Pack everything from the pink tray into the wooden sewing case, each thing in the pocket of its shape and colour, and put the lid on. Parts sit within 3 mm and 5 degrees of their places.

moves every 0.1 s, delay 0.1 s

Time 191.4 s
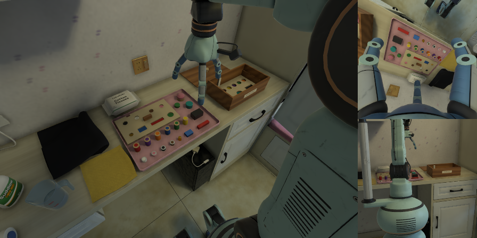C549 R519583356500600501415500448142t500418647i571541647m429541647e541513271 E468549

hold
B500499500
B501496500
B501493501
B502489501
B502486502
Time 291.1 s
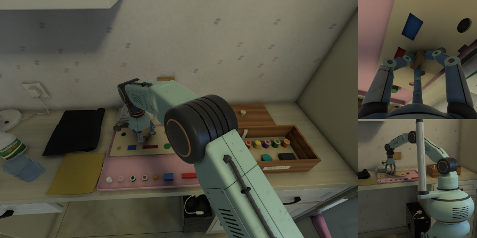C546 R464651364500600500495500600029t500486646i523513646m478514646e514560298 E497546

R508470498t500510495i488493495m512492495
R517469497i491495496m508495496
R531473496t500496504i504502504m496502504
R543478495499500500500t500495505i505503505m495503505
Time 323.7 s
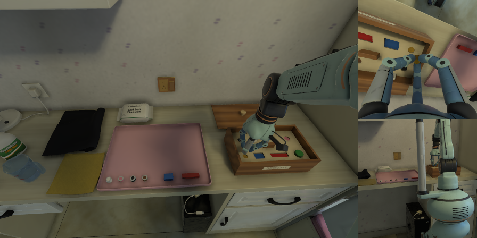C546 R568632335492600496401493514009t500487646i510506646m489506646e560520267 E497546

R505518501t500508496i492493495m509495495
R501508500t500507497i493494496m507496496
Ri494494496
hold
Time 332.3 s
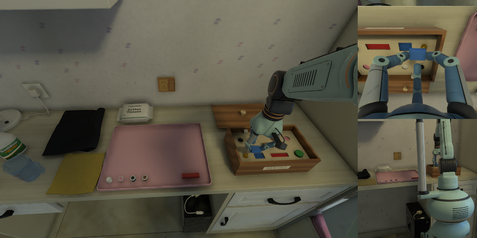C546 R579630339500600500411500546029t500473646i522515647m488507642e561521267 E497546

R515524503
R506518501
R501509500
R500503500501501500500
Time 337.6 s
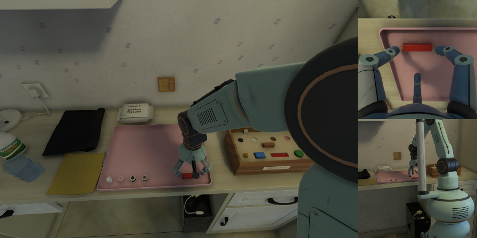C546 R515649327500600500411500546084t500450647i543525647m457525646e543525273 E497546

R500510501t500502500i498499500m502499500
R500506500t500505500i493496500m507496500
R500503500t500505500i496497500m504497500
Ri496497500m504497500
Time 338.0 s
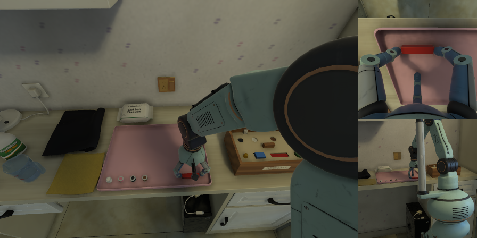C546 R515653328500600500411500546076t500454647i540523647m461523646e542526275 E497546

Rt500499500i501500500m504497500
Rt500503499i495497499
Rt500507499i490494499m507496499
Rt500511498i487492497m510495497
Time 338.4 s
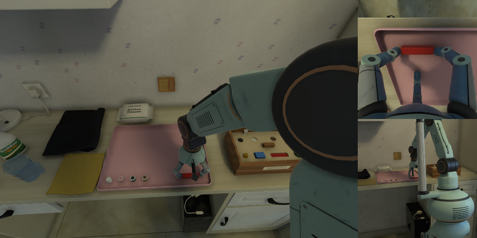C546 R515653328500600500411500546071t500455647i539523647m465520646e542526276 E497546

Rm508496498
Rt500512498i489489497m507496498
R500498500i491488498
R501487500i492487498
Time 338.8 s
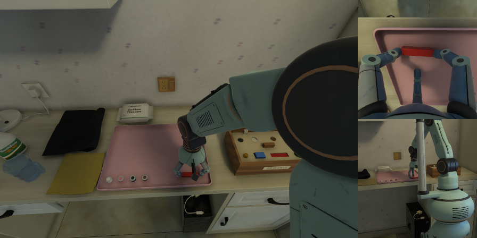C546 R515653328500600500411500546061t500457646i535525646m474515644e542526275 E497546

R504475500
R514466502
R525463505i491485497
R537468507
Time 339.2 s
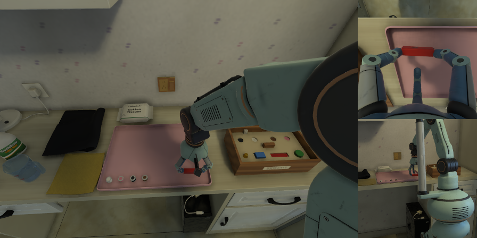C546 R519642328500600500411500546060t500457646i535525646m476514644e548521267 E497546

R545476508
R549482508
R551486508500500498500
R551489509
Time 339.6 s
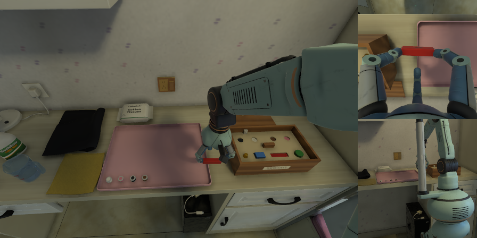C546 R539631332500600500411500546060t500457646i536524646m476514644e554518261 E497546

R551491510i492485497
R551493510
R552494509
R553495509500501498500
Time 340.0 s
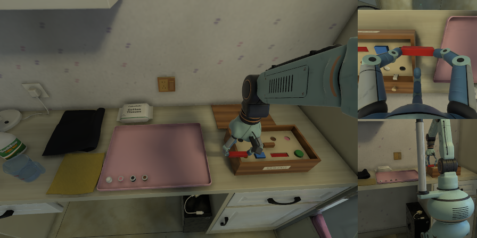C546 R562627336501600500411500546061t500457646i537524646m476514644e557518262 E497546

R553497510
R552499510
R553502510
R550508509500500498500
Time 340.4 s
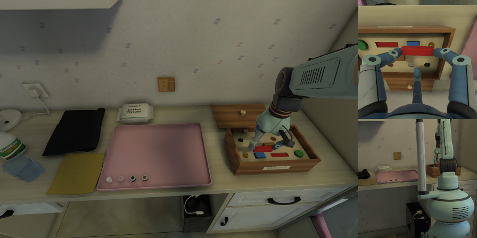C546 R585626340502600500411501546061t500457646i537524646m476514644e563521268 E497546

R545514508
R531522506
R516526504
R506519501
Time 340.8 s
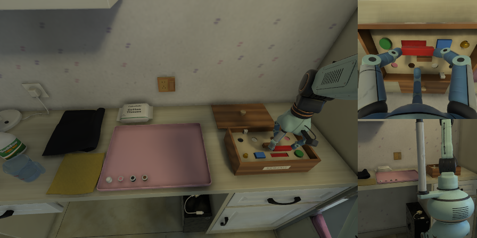C546 R601633343503600500411502546061t500457646i537524646m476514644e569526275 E497546

R502508500
R500502500
hold
hold
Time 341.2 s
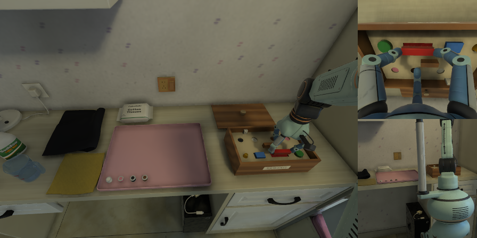C546 R602637343503600500411503546061t500457646i537524646m476514644e570526276 E497546

hold
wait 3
R500502499500499500500
R500504499500497500500
R501505499
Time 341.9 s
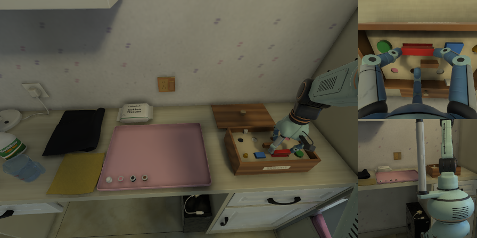C546 R602638343503600500411503545061t500457646i537524646m476514644e570526277 E497546

R500505500
R500505500
R500504500
R501503500500500502500
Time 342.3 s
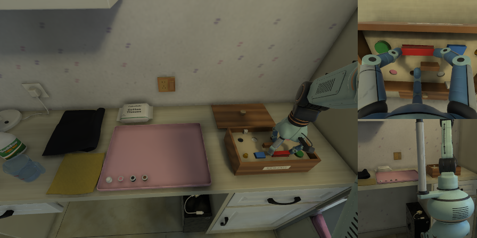C546 R603639343504600500410503544061t500457646i537524646m476514644e570527277 E497546

R501502500500500505500
hold
hold
hold
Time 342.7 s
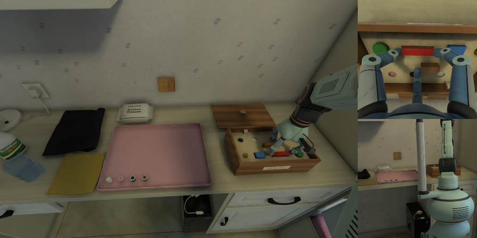C546 R603640343499600500410499544061t500457646i537524646m476514644e571528278 E497546

R500500500t500505499i495493499
Rt500499500i500500501
Rt500498500i502501500m498501500
Rt500496500i504502500m496502500
Rt500490500i509504500m484509502
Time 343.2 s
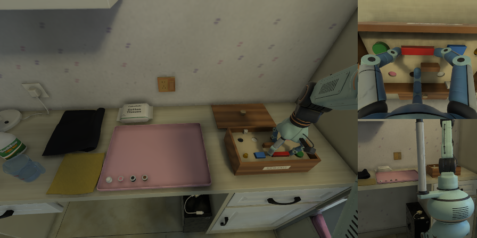C546 R603640343499600500410499544065t500454646i539525647m475514644e571528278 E497546

Rt500488500i511504500m481511503
Rt500494500i506502500m483510502
Ri501499500m490506501
Rt500502500m495503500
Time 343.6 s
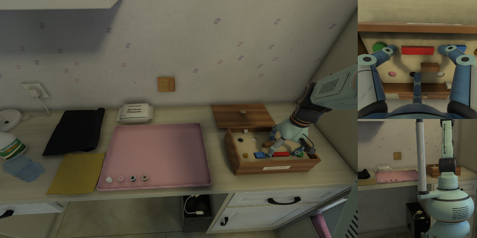C546 R603640343499600500410499544091t500445647i547528647m456525646e571528278 E497546

hold
R499494500
R498483499
R490476498t500512500i490494500m511494500
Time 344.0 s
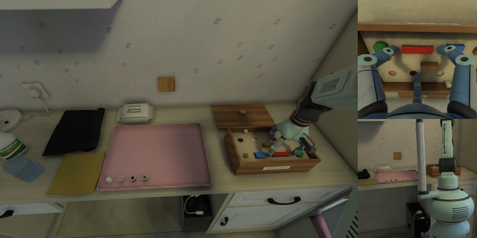C546 R602637342499600500410499544091t500446647i546527647m454526646e570527276 E497546

R475476496
R461482494t500512500i490494500m511494500
R451488492t500512500i490494500m510494500
R447494491t500512500i489494500m510494500
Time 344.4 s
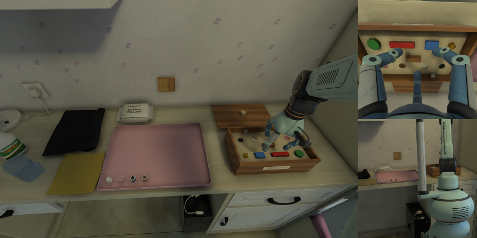C546 R587629340500600501410499544065t500460647i536521647m466520646e563521269 E497546

R446498491t500512500i489494500m510494500
R447500492t500512500i489493500m510494500
R445501492499501500500t500502500i497498499m502499500
R445502491t500506498i493496497m507496498
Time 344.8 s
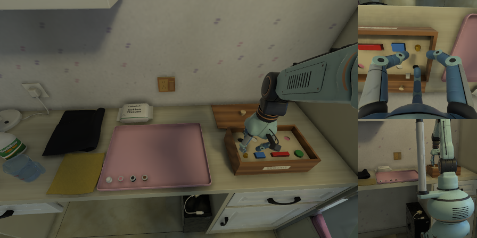C546 R563628336500600500411500545038t500474647i524514647m476514647e557519263 E497546

R446502492t500501500i498499500m501500500
R447503492t500505499i494497499m505497499
R447504492t500507498i492495497m507496497
R446505491t500501500i499500500m501500500
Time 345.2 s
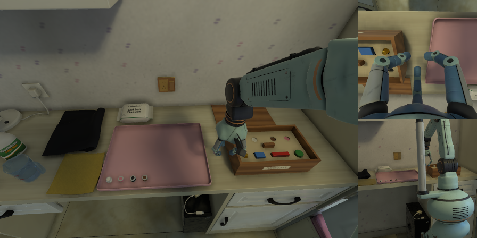C546 R539629333501600500411500545029t500477646i519511645m480511645e553518261 E497546

R446505491t500502499i497498499m503498499
R446505492t500498502i502501502m498501502
R446505492500501501500t500502499i497498499m503498499
R445506492t500506498i493496497m507496497
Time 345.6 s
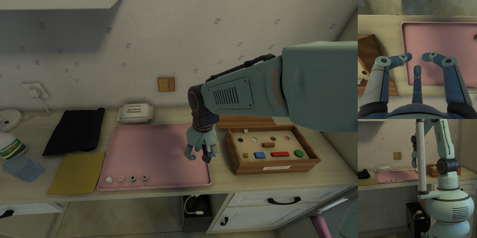C546 R516631329500600500411500545026t500478646i517510645m482511645e547520264 E497546

R445506492t500501500i500500501m501500500
R446507492t500497502i504502502m497502502
R447507492
R446508493
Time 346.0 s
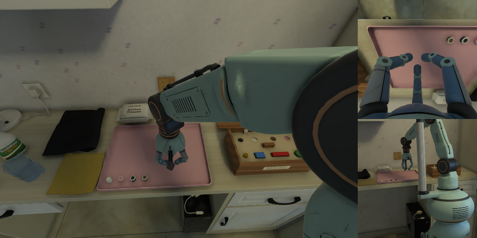C546 R492634325500600500411500546026t500478646i518510646m482511646e538523269 E497546

R446508493
R446509492500500500500
R447510492
R447513492
